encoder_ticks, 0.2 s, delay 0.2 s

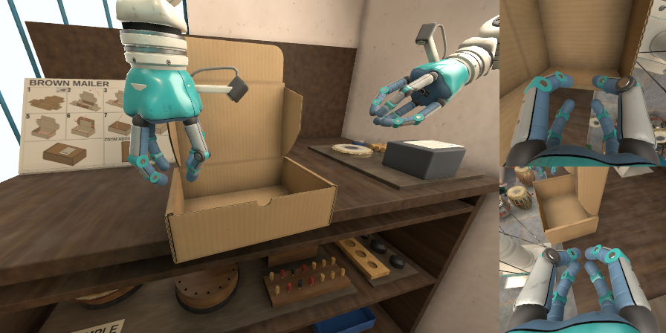R joints 60 79 -52 89 -38 66 -117, 505 -289 174, 9 82 -57, 66 -48 -58, 13, tips 0 -13 123, 13 0 123, 0 13 123, -13 0 123. L joints 98 40 -81 112 -92 84 -30, 418 78 111, 16 5 -99, -52 -85 -13, 38, tips 0 26 123, 26 0 123, 0 -26 123, -26 0 123. Torso joints 333. Base. Head -5 21. Camera 171 -7 203, 93 -7 -35, -8 -100 0
2731,2944,1452,3062,1610,2796,714,13,0,-13,123,13,0,123,0,13,123,-13,0,123,3163,2506,1130,3320,997,3008,1707,38,0,26,123,26,0,123,0,-26,123,-26,0,123,333,0,0,2048,1996,2281

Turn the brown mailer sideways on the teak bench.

2731,2944,1452,3063,1610,2795,715,13,0,-13,123,14,0,122,0,13,123,-14,0,123,3121,2513,1100,3339,945,2982,1716,40,0,26,123,27,0,123,0,-27,123,-27,0,123,333,0,0,2048,1996,2282
